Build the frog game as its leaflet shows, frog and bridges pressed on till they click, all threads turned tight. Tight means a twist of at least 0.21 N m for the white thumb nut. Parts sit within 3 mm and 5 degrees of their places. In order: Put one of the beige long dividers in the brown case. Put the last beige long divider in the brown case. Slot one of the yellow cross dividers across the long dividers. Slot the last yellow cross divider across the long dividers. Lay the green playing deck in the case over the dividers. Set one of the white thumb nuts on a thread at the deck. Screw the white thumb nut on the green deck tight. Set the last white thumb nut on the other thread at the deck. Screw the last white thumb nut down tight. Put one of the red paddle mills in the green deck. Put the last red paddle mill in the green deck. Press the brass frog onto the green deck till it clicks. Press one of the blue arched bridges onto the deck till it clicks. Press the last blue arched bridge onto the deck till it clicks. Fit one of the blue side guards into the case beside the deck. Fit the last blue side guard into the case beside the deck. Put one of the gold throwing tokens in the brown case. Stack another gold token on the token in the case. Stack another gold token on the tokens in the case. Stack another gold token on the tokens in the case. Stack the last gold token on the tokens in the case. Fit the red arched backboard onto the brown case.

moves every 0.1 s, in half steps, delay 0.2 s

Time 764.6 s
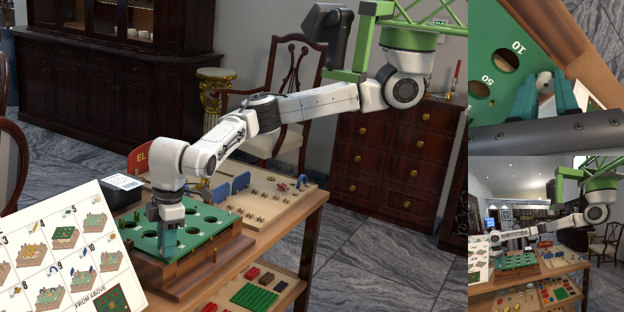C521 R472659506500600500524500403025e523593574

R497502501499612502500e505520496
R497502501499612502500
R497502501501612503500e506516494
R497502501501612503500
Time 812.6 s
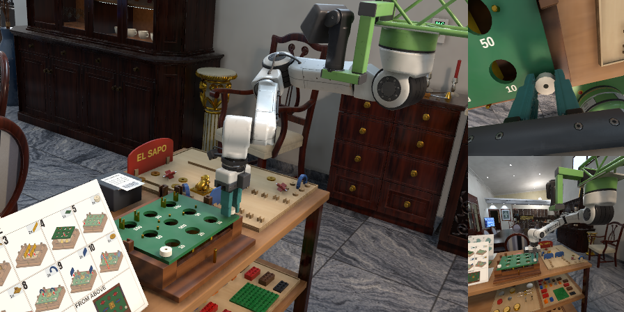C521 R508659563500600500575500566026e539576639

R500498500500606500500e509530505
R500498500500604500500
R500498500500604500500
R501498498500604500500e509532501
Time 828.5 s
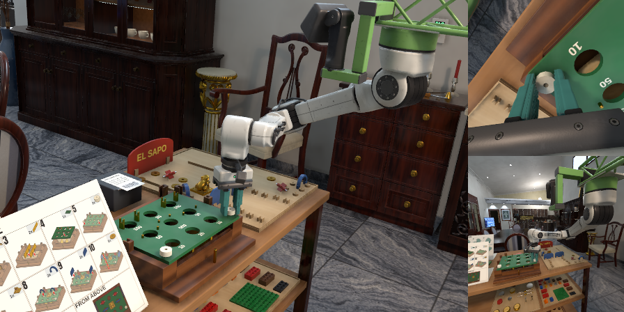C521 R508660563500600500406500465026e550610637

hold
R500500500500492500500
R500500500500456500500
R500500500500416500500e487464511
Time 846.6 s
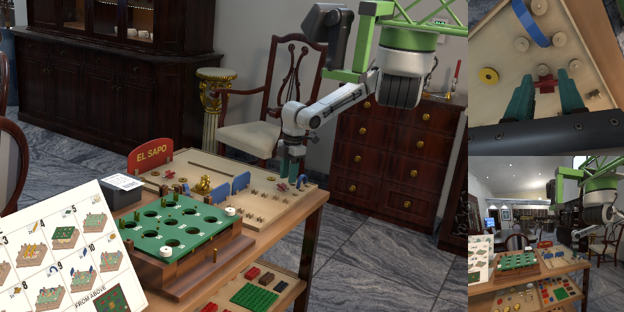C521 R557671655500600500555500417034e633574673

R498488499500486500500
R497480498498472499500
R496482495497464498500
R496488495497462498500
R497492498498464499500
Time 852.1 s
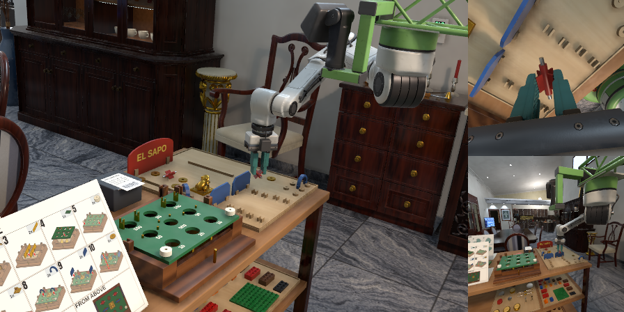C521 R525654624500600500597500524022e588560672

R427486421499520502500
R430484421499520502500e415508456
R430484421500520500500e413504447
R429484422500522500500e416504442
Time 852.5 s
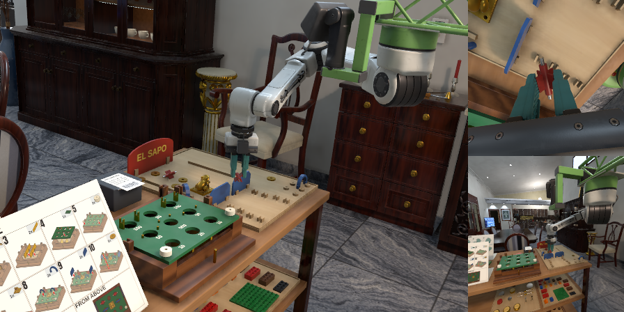C521 R509652608500600500600500509022e568563664

R429484422500522500500
R429486422500520500500
R428486420499520502500
R428484420501522503500e431502423
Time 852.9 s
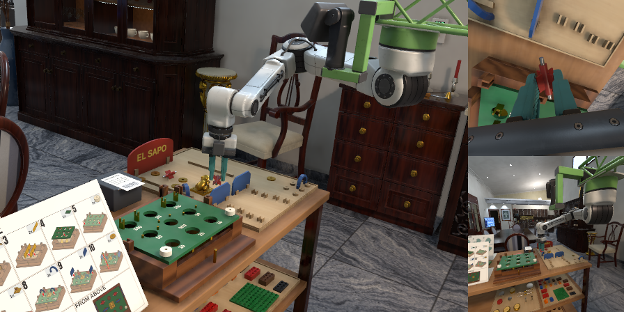C521 R493648591501600500600499493022e550565651

R430484421502522501500e434500418
R429484422500520500500e441502418
R429484422499520502500e446502414
R430486421499520502500
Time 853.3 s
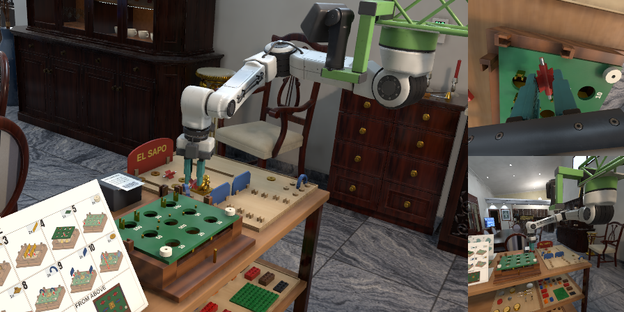C521 R477645574501600500597500477022e535566634

R428486420499522502500
R427486421502522501500e459508395
R430494421502520501500e464508385
R429500422499520502500e472512380
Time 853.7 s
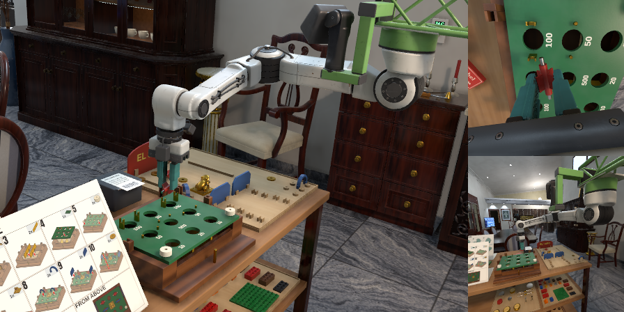C521 R461642557501600500592500461022e525568613

R435514428499520502500
R444524438501516503500
R461536459501510503500
R479536481501506503500
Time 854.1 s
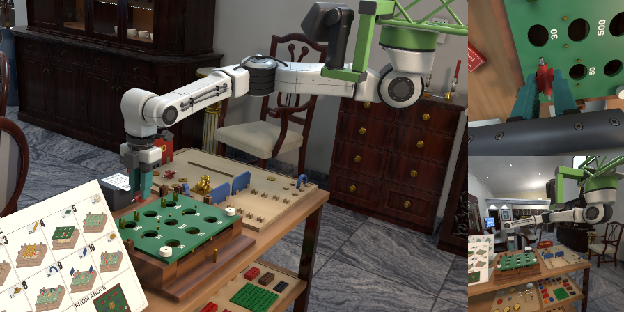C521 R447645542501600500586499449022e520573586

R493522496
R498508499
hold
hold
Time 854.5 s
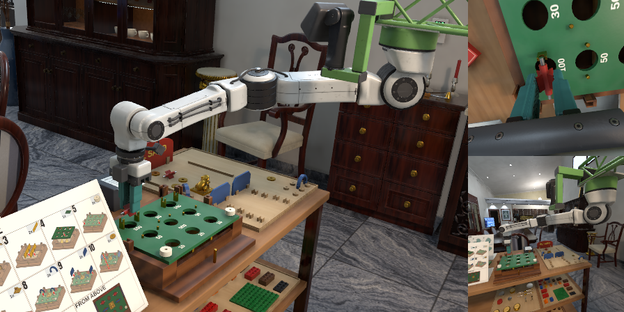C521 R445650540500600500584500446022e520576579

hold
R499502502
R499506502
R500510500
R500510500
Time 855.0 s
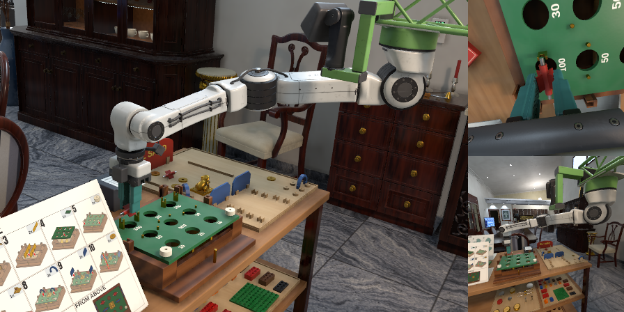C521 R444651540500600500585500447022e520577578

R500510500
R500510500
R500510500
R500510500
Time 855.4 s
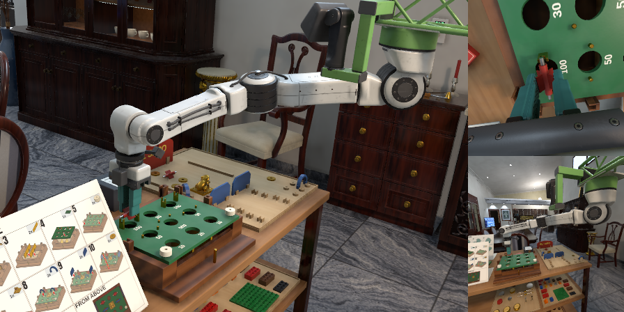C521 R444653540500600500585500447022e520579577

R500508500
R500508500
R500506500
hold
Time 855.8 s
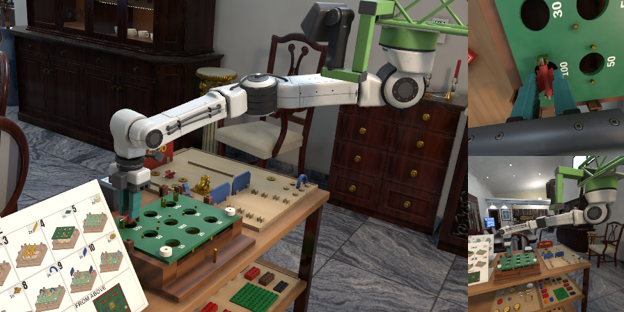C521 R444655540500600500584500447022e520580576

hold
R500500500
R500500500500500500510
hold
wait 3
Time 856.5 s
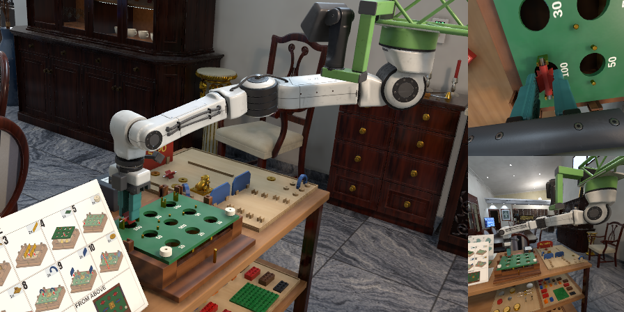C521 R444656540500600500584500446030e520580576

hold
R500482500
R500466500
R502462501
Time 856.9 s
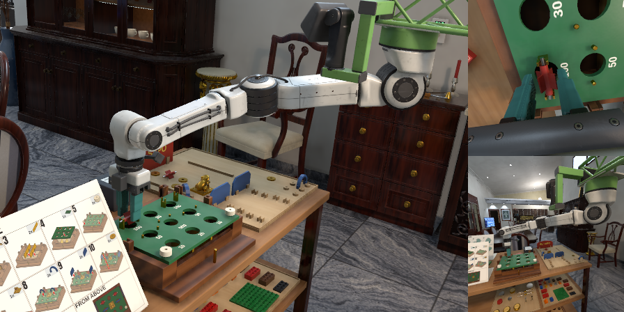C521 R444655540500600500584500447032e520579577

R502468501
R500480500e496482500
hold
hold
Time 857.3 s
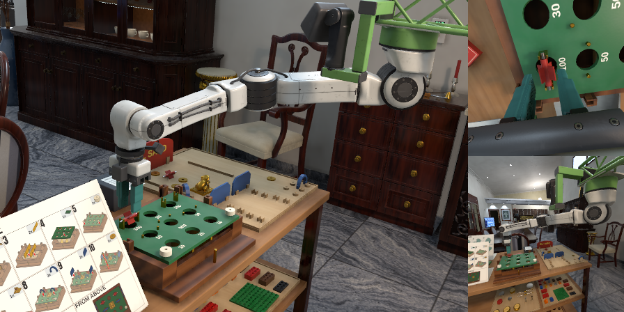C521 R444648540500600500584500446032e520575579

hold
hold
B505504500
B513511500
B521517500
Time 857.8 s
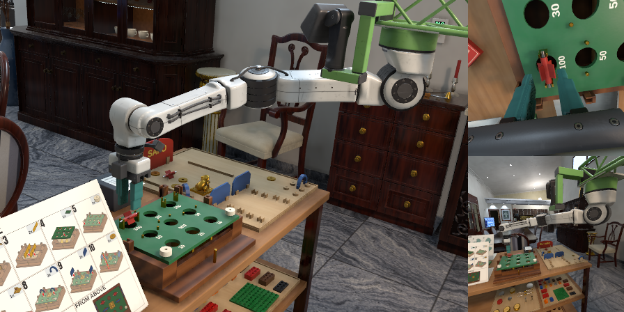C521 R444648539500600500585500447032e518575578

B525521500
B524521500
B521518500
B515512500
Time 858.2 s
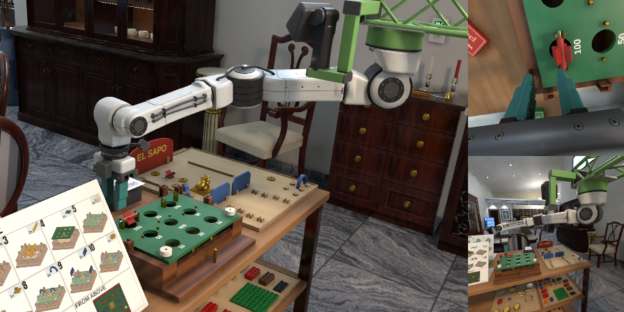C521 R431648538500600500584500446032e505575576

hold
hold
hold
hold
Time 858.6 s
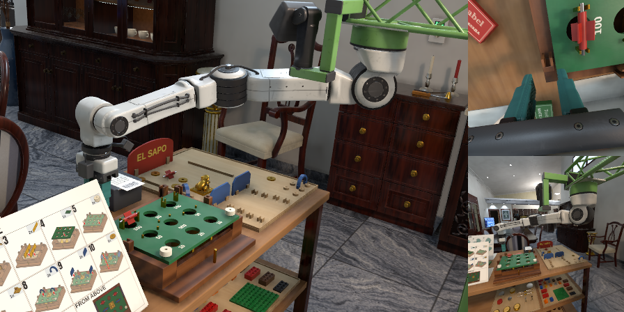C521 R425648537500600500584500447032e501575576

hold
hold
R501500505500500500503
R506502526
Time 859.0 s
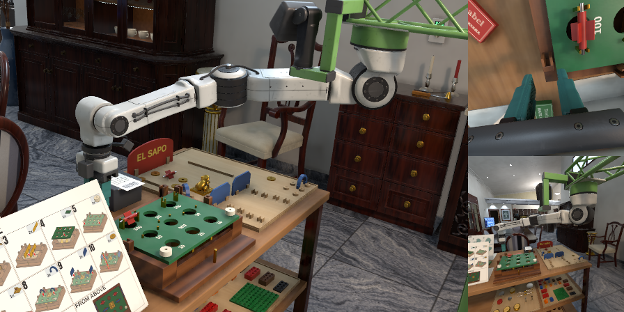C521 R425648537500600500584500447032e501575576

R511504553
R516506576500502500500
R522506591e507492603
R523508601e513488602
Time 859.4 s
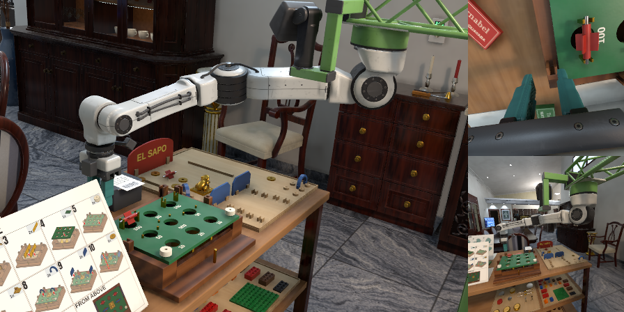C521 R427649545500600501584501446036e501575589

R522508602e519494596
R522508602498502499500e525500593
R525508602e528500588
R523508601500502500500e532494581
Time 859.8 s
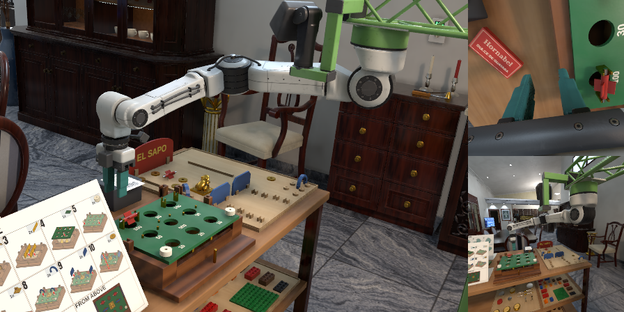C521 R432651566500600501584501446035e506573611

R523510601e533496574
R522508602501502498500e534498566
R521508604e536502562
R522508602500502500500e537500560
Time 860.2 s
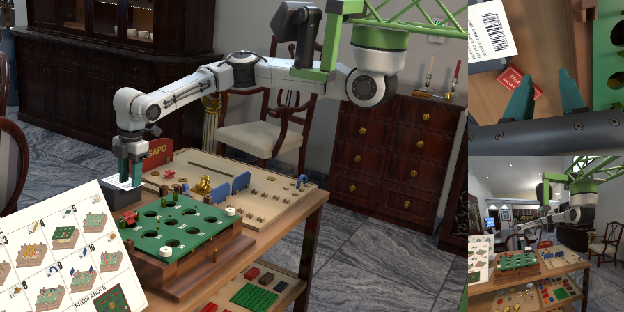C521 R438653588500600500583501445035e513572627

R524510603e541504561
R523506601e541498553
R523510601e539502548
R522508602500502500500e533502542
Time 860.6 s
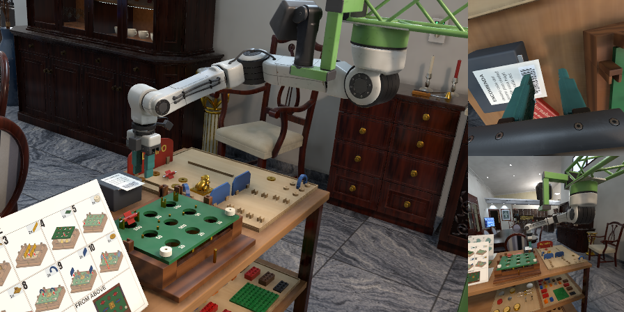C521 R443655610500600500582500443035e522573640

R522512602e537510540
R520506601500502500500e537504535
R523512601e531506530
R523520601500502500500e529514526
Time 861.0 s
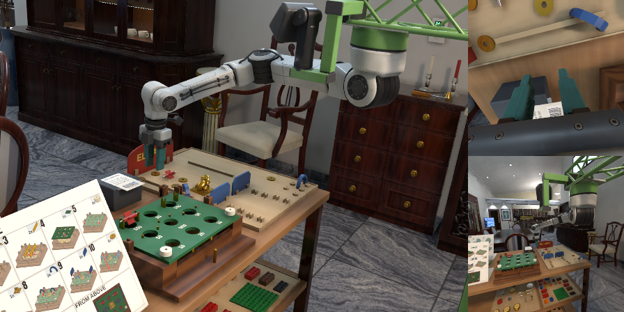C521 R448657632500600500582500443035e531574648

R520526597e526516519
R519534587500502500500
R516542572
R510544547
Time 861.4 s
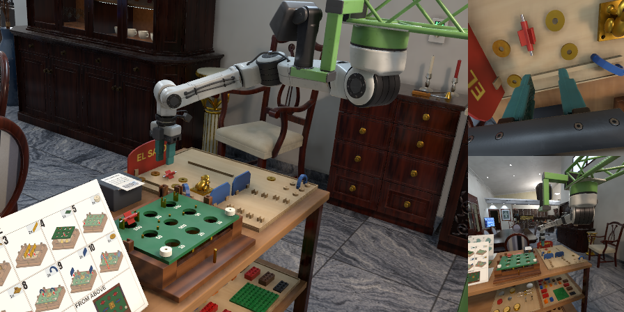C521 R453661654500600500581500442035e536578652

R505538524
R502522508
hold
hold
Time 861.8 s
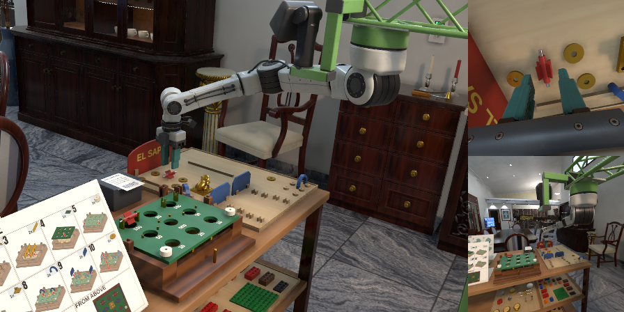C521 R456670662500600499581499441035e536583651

hold
hold
R497520501
R497540501
R498542499
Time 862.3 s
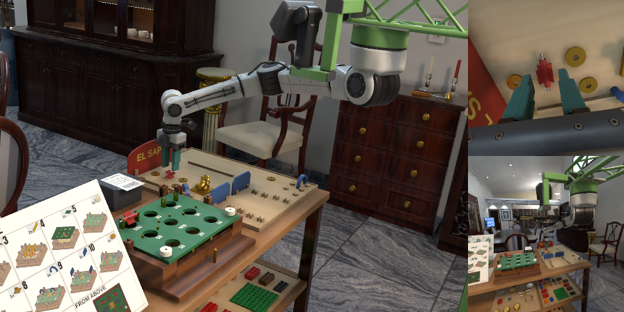C521 R456671663500600500581500441035e536584651

R500530500502500501500
R500516500
hold
hold
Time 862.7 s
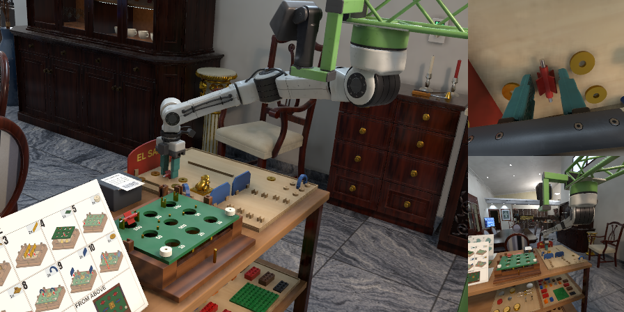C521 R455679663500600500581500441035e534589648

R500498500500500500475
hold
hold
hold
hold
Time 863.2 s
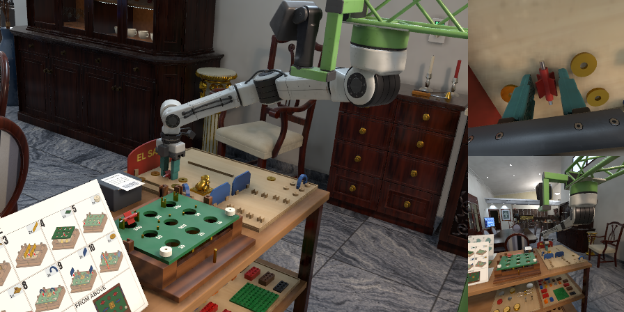C521 R455679663500600500581500441028e534589648

hold
hold
hold
R501472494e505476512
R502446485e509456521
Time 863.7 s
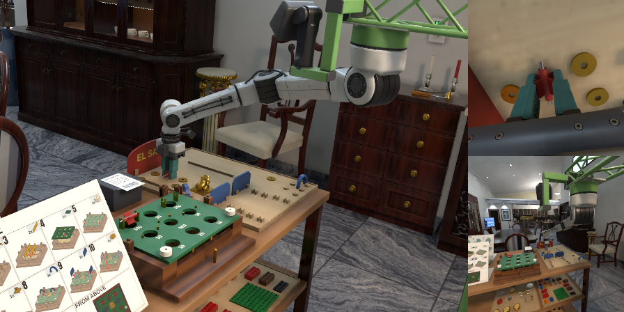C521 R455679663500600500581500441023e534589648

R506432462
R511436433
R515442414498498499500
R515452402e502464508
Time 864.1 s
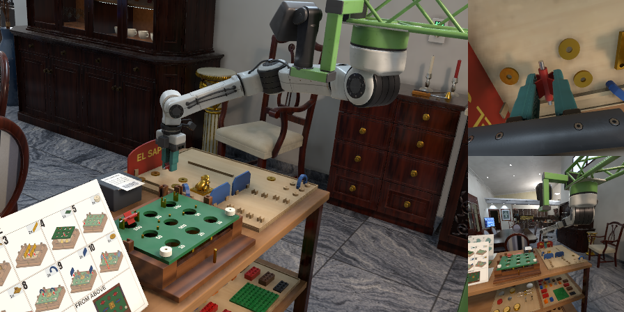C521 R456666655500600501581501441023e538579654

R515462398500498500500e499464502
R516466396500496500500e493470496
R514470395e486478492
R514474395498498499500e481484485
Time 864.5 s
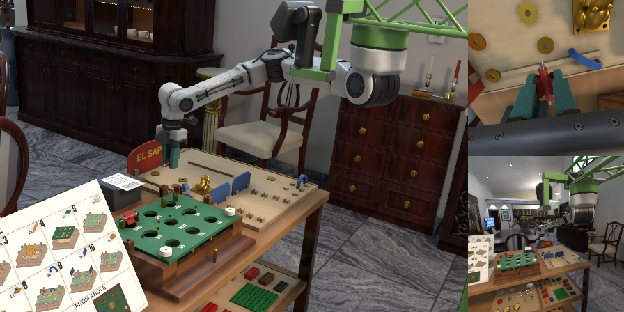C521 R459657633499600501582501443023e538572655

R516472396e476484482
R516470396500498500500
R517478394
R514472395498498499500
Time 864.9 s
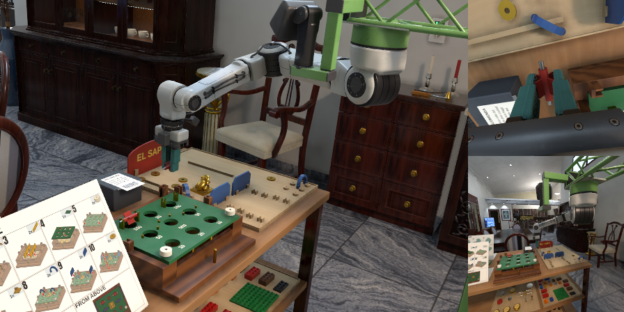C521 R462652610500600501583501444023e533568651

R515480393498496499500e462490462
R515486393
R516500401500498500500
R515516414
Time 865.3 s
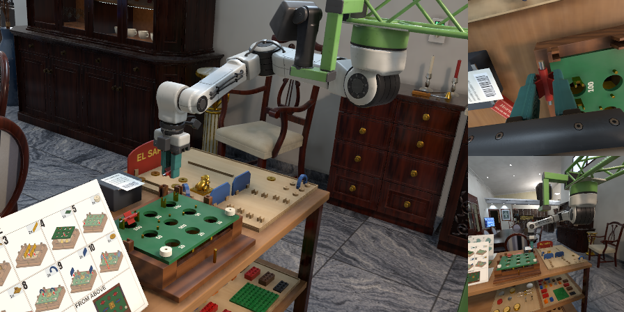C521 R464647587500600500584501446023e526566643

R508526442500498500500e473514466
R505530468
R502520489
R501506498
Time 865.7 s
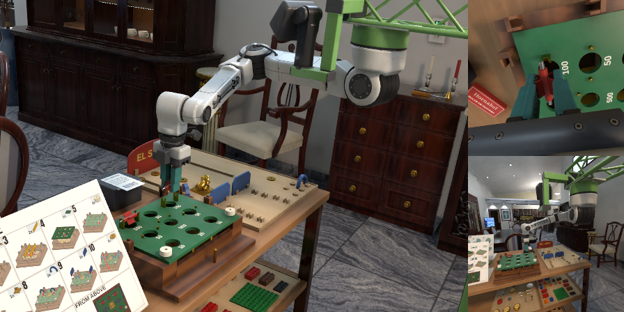C521 R466652574500600501585500447023e520570637

hold
hold
R501500498
R501504498
R500508500
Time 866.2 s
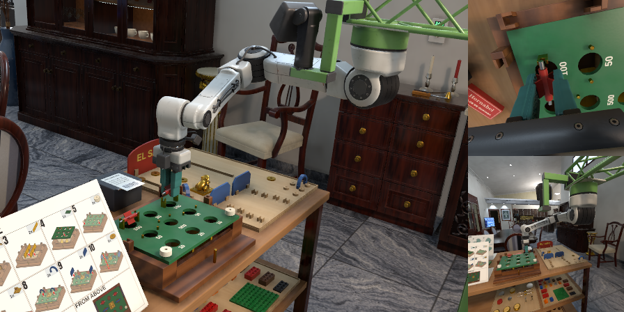C521 R466653574500600500585500447023e520570636

R500508500
R500508500
R500510500
R500510500
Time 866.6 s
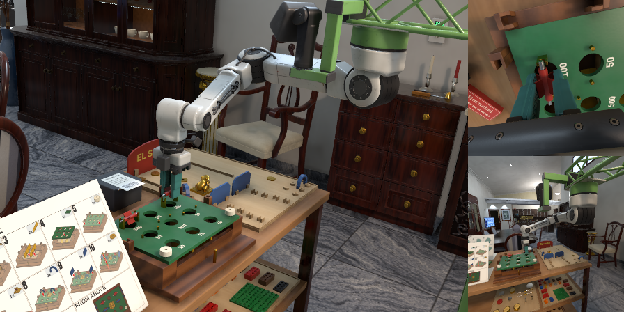C521 R466655573500600500585500447023e519572636

R500510500
R500510500
R502510501
R502508501
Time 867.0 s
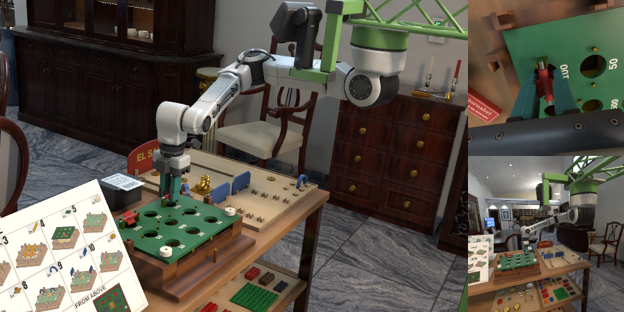C521 R466657573500600500585500447023e519573636

R500504500
hold
hold
hold
R500500500500500500510
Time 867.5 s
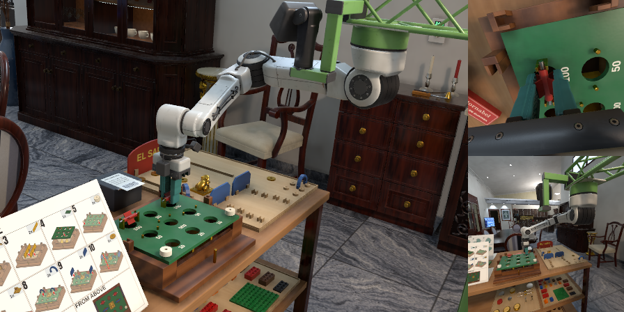C521 R466659574500600500585500447023e519574636

hold
hold
hold
hold
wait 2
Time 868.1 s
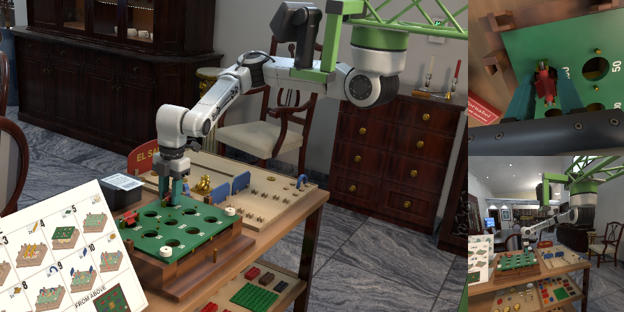C521 R466659574500600500585500447033e519574636

hold
hold
R500476500
R500454500
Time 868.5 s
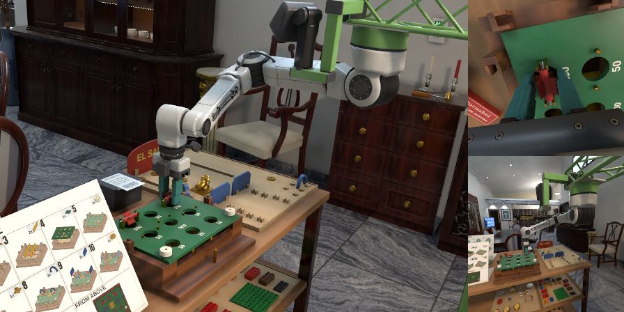C521 R466659573500600500585500447033e519574636

R502448501
R501456498e499466502
R501474498
hold
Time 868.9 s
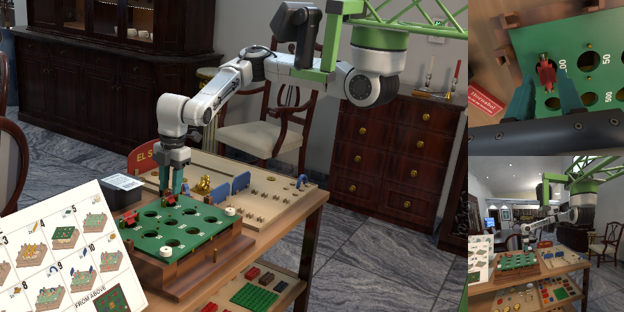C521 R466649574500600500585500447033e520568637

hold
hold
B500501500
B495505500
B485512500
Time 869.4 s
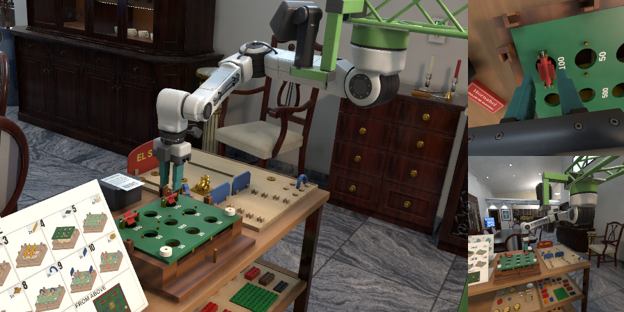C521 R466648573500600500585500447033e520567637

B477519500
R501498498 B474522500
B475521500
B479517500
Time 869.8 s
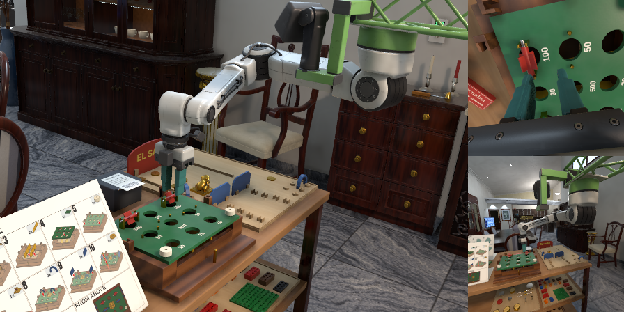C521 R469648562500600500585500447033e523567625

B487511500
hold
hold
hold
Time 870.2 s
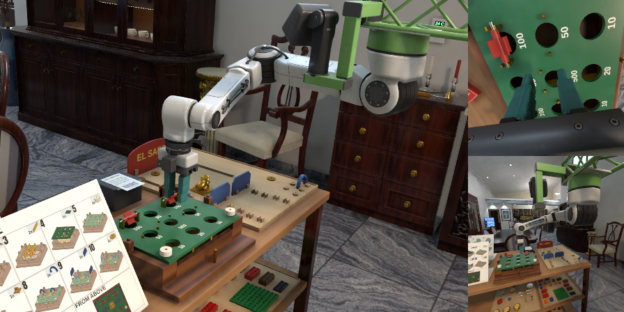C521 R472648555500600500585500447033e526567618

hold
hold
hold
R503488523500500500509
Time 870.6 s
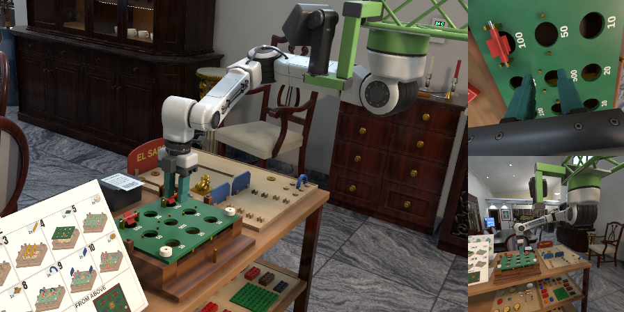C521 R472648555500600500585500447033e526567618

R507482548500502500500
R510490575
R512504592500502500500e548490553
R515512603500502500500
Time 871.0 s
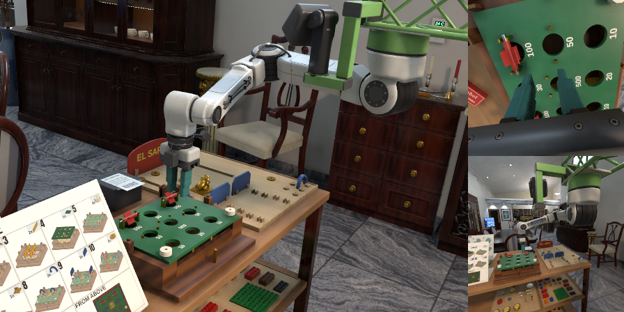C521 R473646564500600500584500446041e531566624

R515512606500504500500
R515514606
R514514607500504500500e554500543
R514514607e553496540
